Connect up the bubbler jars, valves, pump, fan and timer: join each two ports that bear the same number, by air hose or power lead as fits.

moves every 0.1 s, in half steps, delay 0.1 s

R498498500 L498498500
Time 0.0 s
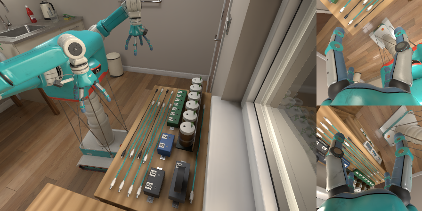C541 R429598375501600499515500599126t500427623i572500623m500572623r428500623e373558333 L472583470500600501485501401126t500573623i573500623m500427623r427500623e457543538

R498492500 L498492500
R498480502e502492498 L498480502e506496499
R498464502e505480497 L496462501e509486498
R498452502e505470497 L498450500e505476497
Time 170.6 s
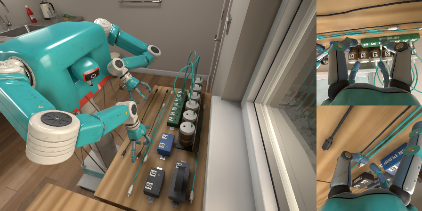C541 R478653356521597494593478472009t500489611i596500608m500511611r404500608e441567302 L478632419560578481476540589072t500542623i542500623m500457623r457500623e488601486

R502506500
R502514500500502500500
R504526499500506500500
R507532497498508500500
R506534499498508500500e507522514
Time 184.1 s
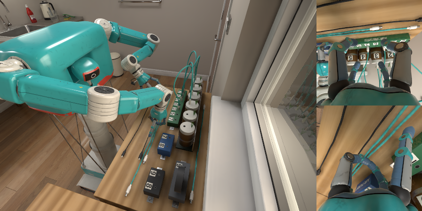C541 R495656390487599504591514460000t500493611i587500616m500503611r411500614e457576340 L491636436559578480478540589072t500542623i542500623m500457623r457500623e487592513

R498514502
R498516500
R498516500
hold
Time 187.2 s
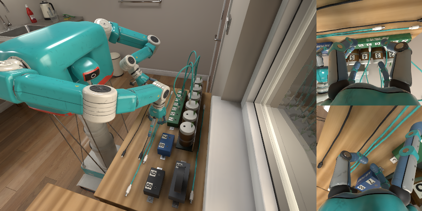C541 R493650385493600502594507466010t500488610i594500610m500511610r404500609e456569330 L488635432559578480477540589072t500542623i542500623m500457623r457500623e488596505

R458492431493496478500t500501500i501500499m500497499 L457486443
R455500426493496476500t500500501i502500498m500501501r499500499 L459486446
R455506426493496476500 L465488455500498500500
R461508436494498480500i503500497 L475490468500496500500e501506443
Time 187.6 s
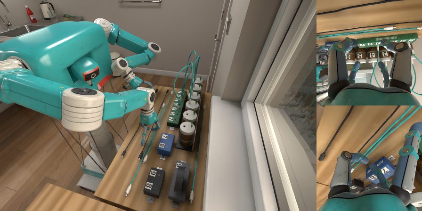C541 R485650370510599497594490468008t500489611i594500611m500510610r404500609e450562315 L480633420560578481476540589072t500542623i542500623m500457623r457500623e488601487

R467508447495498485500 L484492480e505494460
R476506462494498488500 L492496492
R485502476495498493500i503500497
R492500490499500496500
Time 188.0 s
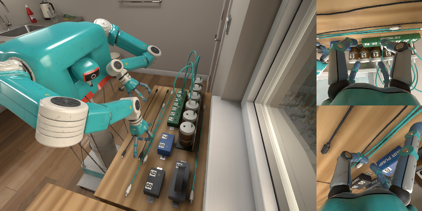C541 R479652360521598494593478470009t500488611i594500610m500511611r403500608e445561307 L477632416560578482474540588072t500542623i542500623m500457623r457500623e489601482

hold
hold
R500496500
hold
hold
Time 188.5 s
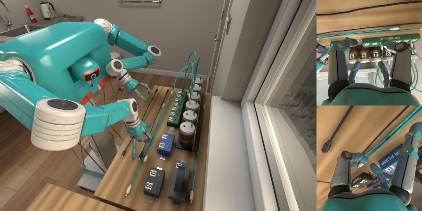C541 R479652359522597494593477470009t500488611i594500610m500511611r403500608e445562306 L477632417560578482474540588072t500542623i542500623m500457623r457500623e489601482

R500506498500504500500
R503516497500508500500
R505528495500514500500e506518510
R506536493498518500500
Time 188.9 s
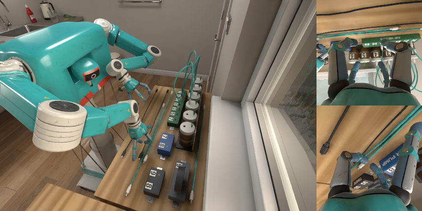C541 R480656358521597492591477465009t500488611i594500610m500511611r403500608e445564307 L477632417560578482474540588072t500542623i542500623m500457623r457500623e489601482

R506538493498516500500
R506536493500514500500
R505530495500510500500
R505520497
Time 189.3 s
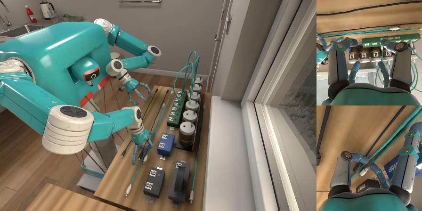C541 R481664356520597489587477455009t500488611i594500610m500511611r403500608e446570309 L477632417560578482474540588072t500542623i542500623m500457623r457500623e489601482

R502514500
R500510498t500500501
Ri504500497
Rt500499503i504500496
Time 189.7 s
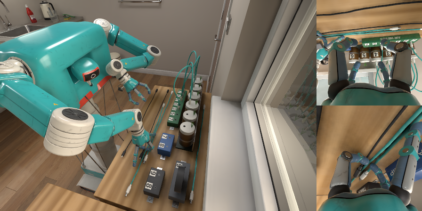C541 R481665356521597490586477455008t500490609i595500610m500511611r403500608e446572309 L477632417560578482475540588072t500542623i542500623m500457623r457500623e489601482

Ri503500497
Rt500497504
Rt500496505i499500500m500500501
R502504498500502500500i499500501
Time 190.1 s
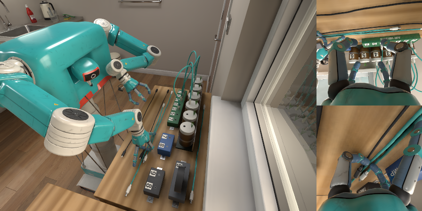C541 R481666356520597490586477455007t500491608i597500607m500511611r403500608e446572310 L477632417560578482474540588072t500542623i542500623m500457623r457500623e489601482

Rt500500504i499500501m500496500
R505506497t500502503m500495500
R507506495t500497503m500495500
Rt500495502m500495500
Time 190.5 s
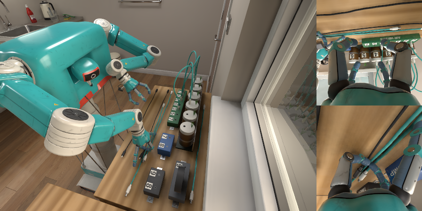C541 R482666356520597490586477454001t500493609i597500608m500507611r403500608e446572309 L477632417560578482474540588072t500542623i542500623m500457623r457500623e489601482

R505506495m500495500
Rm500495502
R500504498t500498502m500499499
R498498498t500502500i497500503m500496496r503500502
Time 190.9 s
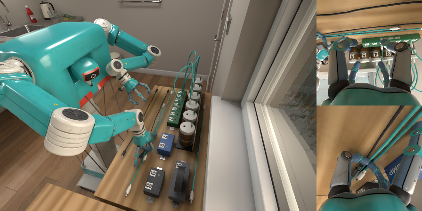C541 R483665356521597490586477454000t500489609i597500608m500503611r403500608e446572309 L477632417560578482474540588072t500542623i542500623m500457623r457500623e489601482

R498490500t500505499i495500504m500492493r505500504
R500476500t500506498i495500504m500491492r505500504
R500464500i495500504r505500504 L498496500
R498464500i495500504m500490492r505500504
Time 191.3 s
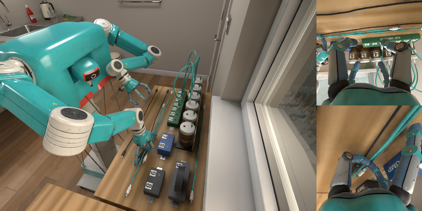C541 R483661356520597490586477454000t500493608i591500612m500501609r409500612e445569308 L477632417560578482474540588072t500542623i542500623m500457623r457500623e489601482

R498470500t500504498i495500504r505500504e500478498
Ri494500504m500492494r506500504e503482503
R500492502i494500504r506500504
Ri494500504r506500503
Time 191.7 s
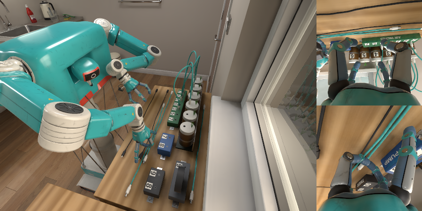C541 R483658356520597490586477454000t500493609i585500617m500501609r415500617e446566308 L477632417560578482474540588072t500542623i542500623m500457623r457500623e489601482

Ri494500503r506500503
Ri497500502r506500503
Rt500502499i496500502m500494496r506500503
Rt500499501m500499500
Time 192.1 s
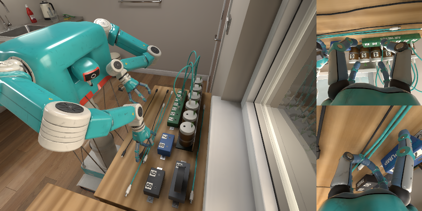C541 R483658356520597490586477454000t500493609i580500620m500502610r422500620e446565308 L477632417560578482474540588072t500542623i542500623m500457623r457500623e489601482

R498498500i501500499m500499499r498500499
Ri504500498r494500497
R498500500i505500497r493500496
R498506500i505500497r494500497
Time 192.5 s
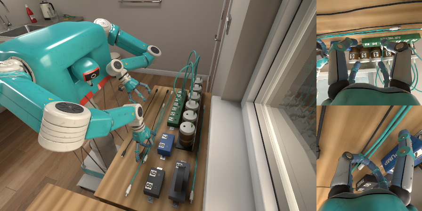C541 R483658355520597490586477454000t500491610i582500619m500502610r419500619e446566308 L477632416560578482474540588072t500542623i542500623m500457623r457500623e489601482

R498514502r496500498
R498516502i503500498r497500498
R500514500
R500508500
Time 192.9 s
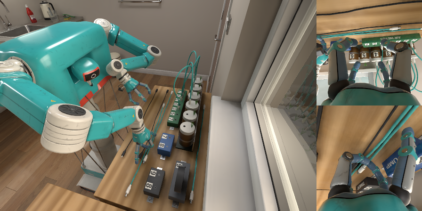C541 R483661355520597490586477454000t500491610i585500617m500502610r415500616e446568309 L477632416560578482474540588072t500542623i542500623m500457623r457500623e489601482

hold
Rt500502500m500497499
hold
Rt500501499m500498498r499500500
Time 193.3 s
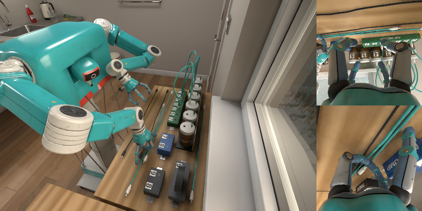C541 R483662356520597490586477454000t500492611i586500616m500502611r414500616e446569309 L477632416560578482474540588072t500542623i542500623m500457623r457500623e489601482

Rt500500499i503500498m500501499r497500498
Rt500498500i508500494m500506500r493500495
Rt500497501i510500492m500508501r491500493
Rm500507501
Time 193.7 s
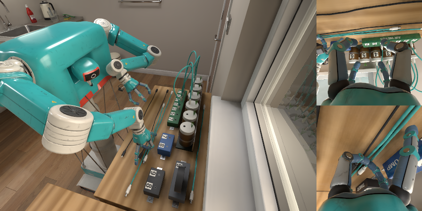C541 R483662356520597490586477454003t500490611i592500612m500507611r408500612e446569309 L477632416560578482474540588072t500542623i542500623m500457623r457500623e489601482

hold
hold
hold
hold
R498492500
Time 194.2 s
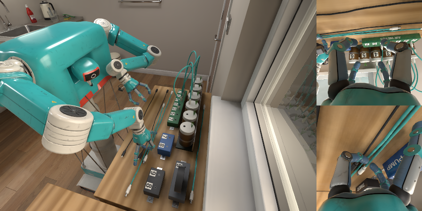C541 R483662356520597490586477454009t500489611i596500608m500511611r404500609e446569309 L477632416560578482474540588072t500542623i542500623m500457623r457500623e489601482

R498488500
R498478502500498500500
R495468503500494500500
R487466503500484500500
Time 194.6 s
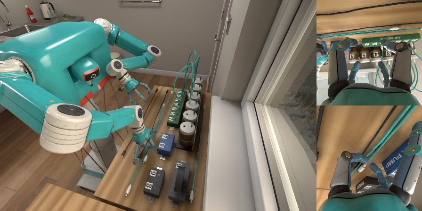C541 R482658356521597490587477456009t500489611i596500608m500511611r404500609e445566308 L477632416560578482474540588072t500542623i542500623m500457623r457500623e489601482

R480474506500478500500
R482480506500480500500
R487486505500484500500
R491492502
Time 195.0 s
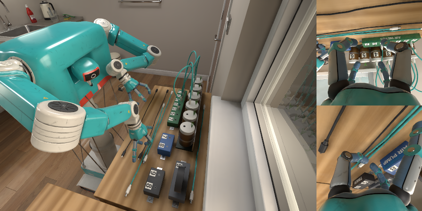C541 R479654357522597493592477469009t500489611i596500608m500511611r404500609e444562306 L477632417560578482474540588072t500542623i542500623m500457623r457500623e489601482

hold
hold
R500496502m500501500 L500498502
R504492511500500502500t500497500m500503500 L505498507
R509486523501500504500 L511500517
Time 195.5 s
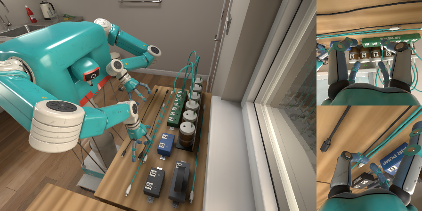C541 R479653357521597493593477470009t500489611i596500608m500511611r404500609e445562306 L477632417560578482474540588072t500542623i542500623m500457623r457500623e489600483

R518480539503502507500 L520502531500502498500
R527480555502502509500e529494545 L529504543
R535484571504504511500e535498561 L540506558
R540490585505504513500 L548508568502502500500
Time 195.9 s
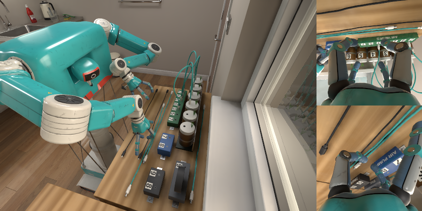C541 R483650366516599495593483469015t500486611i596500608m500514611r404500609e450561316 L483633424561577482476540589072t500542623i542500623m500457623r457500623e490597496

R543500590505504513500 L550510571
R541510589505504513500 L550510569502502500500e483454601
R535514580505504513500 L544506561e483454586
R530512568504504511500 L533504553500502498500e481464567
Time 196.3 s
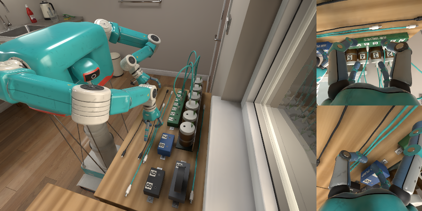C541 R493651385505600498594494465015t500486611i596500608m500514611r404500609e457568334 L494636439560578482477538589072t500542623i542500623m500457623r457500623e487588517

R522508548503502507500 L520502537
R514504530502502502500 L515500524
R507500514
R501498504502500500500 L502498502
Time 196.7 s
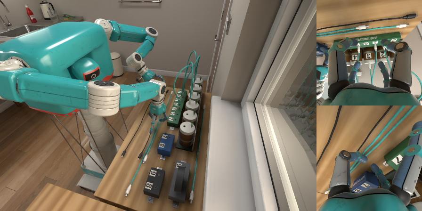C541 R497654395500600499593499463015t500486611i596500608m500514611r404500609e458572342 L498637446561577482478538590072t500542623i542500623m500457623r457500623e485585524

hold
hold
R498504500500502500500
R498514502498504500500
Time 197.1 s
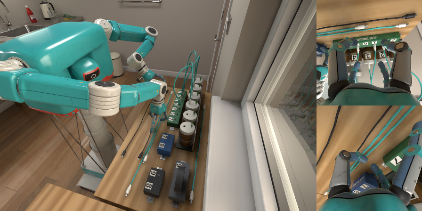C541 R497654395500600500593500463015t500486611i596500608m500514611r404500609e458573342 L498637446561577482478538590072t500542623i542500623m500457623r457500623e485585524

R495526503498506500500
R495532503500508500500
R495534503500508500500
R495530503500506498500
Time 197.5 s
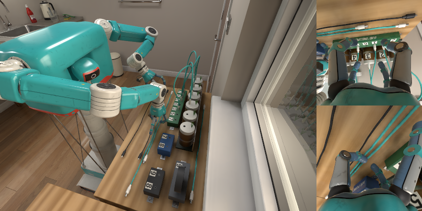C541 R497660395500600500591500459015t500486611i596500608m500514611r404500609e457577344 L498637446561577482478538590072t500542623i542500623m500457623r457500623e485585524

R496524501500504498500
R498518500
R500512500
R500506502
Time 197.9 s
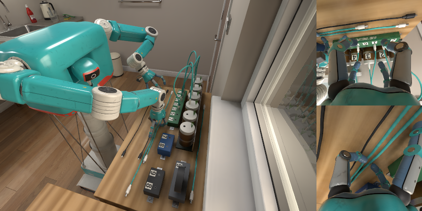C541 R497665395500600500590499457014t500486611i596500608m500514611r404500609e456581345 L498637446561577482478538590072t500542623i542500623m500457623r457500623e485585524

hold
R500502500
Rt500499502
hold
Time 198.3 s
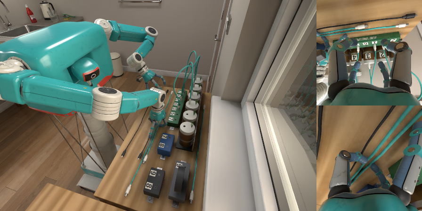C541 R497666396501600500590499457014t500486610i596500608m500514611r404500609e456581345 L498637446561577482478538590072t500542623i542500623m500457623r457500623e485585524

Rt500502502m500496500
Rt500503502m500495500
Rt500498502m500495500
Rm500495500
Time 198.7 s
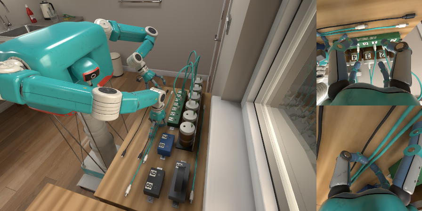C541 R496666396501600500590499457008t500489610i596500608m500511611r404500609e456581345 L498637446561577482478538590072t500542623i542500623m500457623r457500623e485585524

Rt500496501m500495499
Rm500495500
Rm500494501
Rm500494502
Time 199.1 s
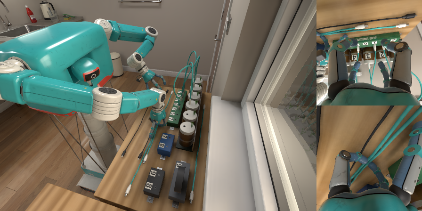C541 R497666395501600500590499456006t500486609i596500608m500506612r404500609e456581345 L498637446561577482478538590072t500542623i542500623m500457623r457500623e485585524

Rt500500501m500498498
Rt500504499i498500502m500495495r502500502
Rt500504501i501500500m500498499r499500500
Rt500500501m500497498
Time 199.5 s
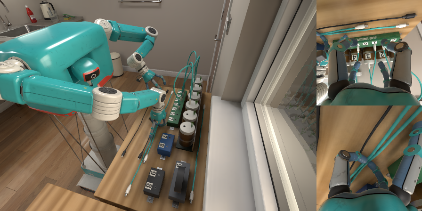C541 R497665395501600500590499456005t500486610i596500609m500505612r404500609e456581345 L498637446561577482478538590072t500542623i542500623m500457623r457500623e485585524

Rt500502499i498500502m500492495r501500501
Rt500504497i495500504m500488491r504500503
Rt500506497i494500505m500487490r506500505
Rt500506497i494500504
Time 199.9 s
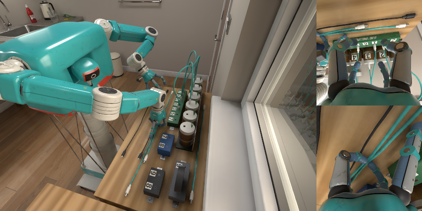C541 R497665395501600500590499456005t500486610i593500612m500505612r405500610e456581345 L498637446561577482478538590072t500542623i542500623m500457623r457500623e485585524

Ri495500504
Ri494500504
Ri494500504r506500505
hold
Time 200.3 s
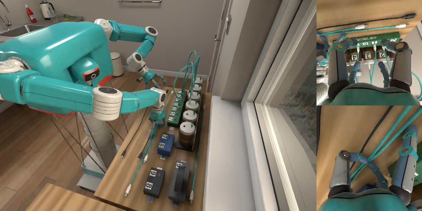C541 R497665395501600500590499456005t500486610i588500615m500505612r406500611e456581345 L498637446561577482478538590072t500542623i542500623m500457623r457500623e485585524

Ri494500504r507500505
Rr507500506
Rr507500505
Ri495500503r505500504
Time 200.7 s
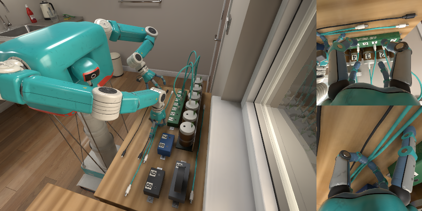C541 R497665395501600500590499456005t500486610i587500616m500505612r407500611e456581345 L498637446561577482478538590072t500542623i542500623m500457623r457500623e485585524

Rm500487490
hold
Ri494500503r506500504
Rr506500505
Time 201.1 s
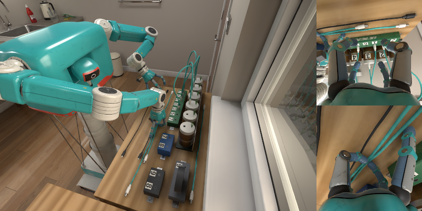C541 R497665395501600500590499456005t500486610i586500616m500504612r407500611e456581345 L498637446561577482478538590072t500542623i542500623m500457623r457500623e485585524

Rr505500504
Ri494500503
Rm500487490r506500505
R496502501r507500505
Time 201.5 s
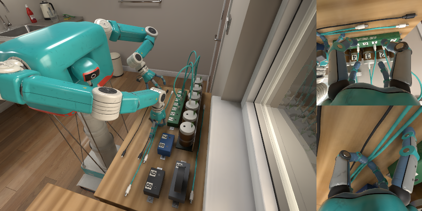C541 R497665395501600500590499456005t500486610i585500616m500504612r407500612e456581345 L498637446561577482478538590072t500542623i542500623m500457623r457500623e485585524

R496498501i494500503r507500506
R496492501t500507496m500487490r507500506
R498482500m500487490
R500470500e505476495
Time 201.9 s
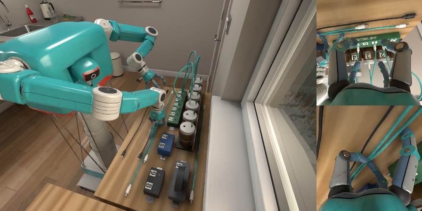C541 R497664396501600500590499456004t500486611i581500618m500504613r412500615e456580345 L498637446561577482478538590072t500542623i542500623m500457623r457500623e485585524

R500464500i497500502m500486490
R500468500
R498476502t500503498i516500489m500495496r488500490
R498486500t500505497i514500492m500492493r490500492
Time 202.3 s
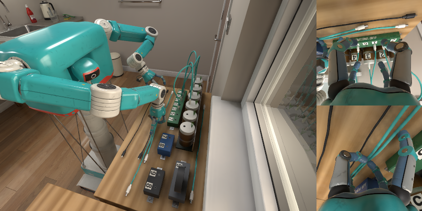C541 R497658396501600500590499457000t500489609i579500620m500498610r416500618e457575343 L498637446561577482478538590072t500542623i542500623m500457623r457500623e485585524

Rt500505497i505500497m500492493r494500496
Ri495500503r501500500
Ri495500504m500493493r503500502
Rt500501500i494500503m500500498r506500504
